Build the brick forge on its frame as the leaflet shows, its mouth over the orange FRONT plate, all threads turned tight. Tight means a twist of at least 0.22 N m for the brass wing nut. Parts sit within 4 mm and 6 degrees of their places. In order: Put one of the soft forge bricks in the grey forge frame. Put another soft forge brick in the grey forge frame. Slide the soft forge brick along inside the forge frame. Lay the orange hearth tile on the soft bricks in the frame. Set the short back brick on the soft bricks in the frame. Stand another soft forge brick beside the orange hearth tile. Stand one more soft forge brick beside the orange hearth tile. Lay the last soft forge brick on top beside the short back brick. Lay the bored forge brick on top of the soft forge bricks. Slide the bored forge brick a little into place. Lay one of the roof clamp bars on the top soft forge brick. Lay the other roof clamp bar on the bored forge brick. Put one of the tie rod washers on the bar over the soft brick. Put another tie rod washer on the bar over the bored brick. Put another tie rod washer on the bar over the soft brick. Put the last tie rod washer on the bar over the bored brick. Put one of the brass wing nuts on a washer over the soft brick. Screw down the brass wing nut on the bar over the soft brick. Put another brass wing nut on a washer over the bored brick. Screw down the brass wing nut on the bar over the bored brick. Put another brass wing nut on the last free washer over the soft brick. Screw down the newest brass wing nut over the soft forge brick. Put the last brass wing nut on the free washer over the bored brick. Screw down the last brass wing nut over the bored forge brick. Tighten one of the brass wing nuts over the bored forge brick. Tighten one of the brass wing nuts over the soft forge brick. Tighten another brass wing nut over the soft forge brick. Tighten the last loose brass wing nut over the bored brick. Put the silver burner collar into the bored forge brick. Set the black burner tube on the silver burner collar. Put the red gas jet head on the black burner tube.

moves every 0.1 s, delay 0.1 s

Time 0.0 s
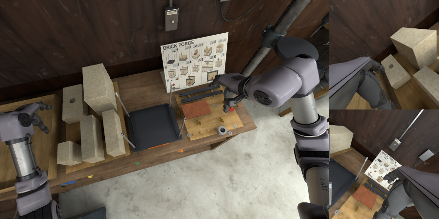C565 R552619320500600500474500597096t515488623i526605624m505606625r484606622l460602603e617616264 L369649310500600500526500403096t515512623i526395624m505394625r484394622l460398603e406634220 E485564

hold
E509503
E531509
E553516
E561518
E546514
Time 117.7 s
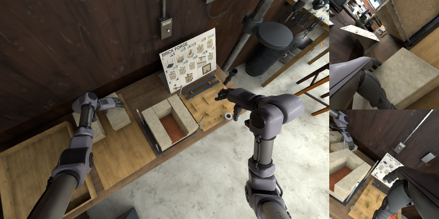C569 R570643310500600500449500586096t515488623i526604625m505607625r484606622l460602603e589645227 L419717333495600503415497447096t515509623i527384617m505385620r483385616l459394601e425634254 E500568

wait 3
L501500500
Li499517506m500515503r500506502
Lt501465504i499517506
Li499517506
Li500516506
L500492500i500516505r500506502
L500478499i500516505m500514503r500506502
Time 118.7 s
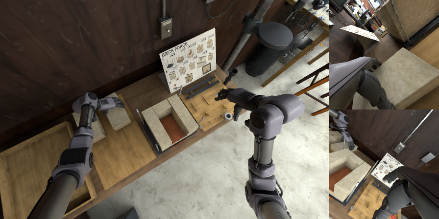C569 R570643310500600500449500586096t515488623i526604625m505607625r484606622l460602603e589645227 L419716333495600503415497447096t515510623i527384618m505385620r483385616l459394601e426635254 E500568

L499462502i500516505r500506502
L498447503i500515505r500506502
L499442502i500515505r500506502
L499444502i500515505r500506502
L499445502i500515505r500506502
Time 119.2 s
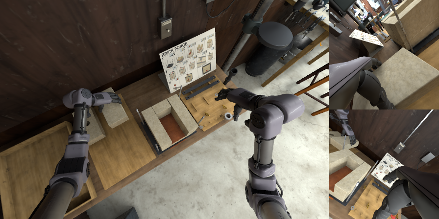C569 R568644309500600500449500586096t515488623i526604625m505607625r484606622l460602603e587645227 L418697334494600503415496448096t515510623i527384618m505385621r483385616l459394601e420639246 E500568

L499443502t501464503i500515505r500507502
L499445502i500515505r500507503
L500444502i500515505r500507503
L500443502i500515505r500507503
L499444502t501466503i500515505m500515502r500508503
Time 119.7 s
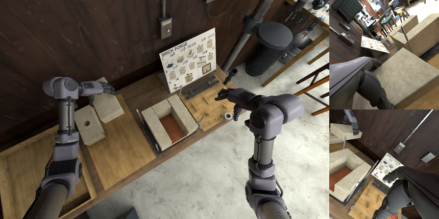C569 R568644309500600500450500586096t515488623i526604625m505607625r484606622l460602603e587645227 L418668334494600503415496448096t515509623i527384617m505385621r483385617l459394601e413637246 E500568

L499444502i500516505r500509503
L499445502500499500500i500515505r500509503
L500450501i500515505r500508503
L500461501i500515505m500514503r500508503
L499476501i500515505r500508503
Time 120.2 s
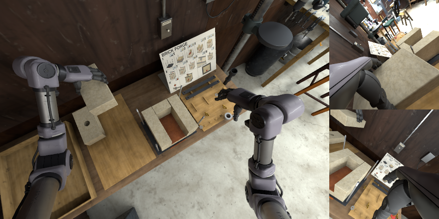C569 R568644309500600500450500586096t515488623i526604625m505607625r484606622l460602603e587645227 L418641334494600503415496447096t515509623i527385618m505385621r483385617l459394601e408630253 E500568

L499488501i500515505r500508503
Li500514505r500509503
Li500514505r500509503
Li500514505r500509503
Li500515505r500509503 B499498501
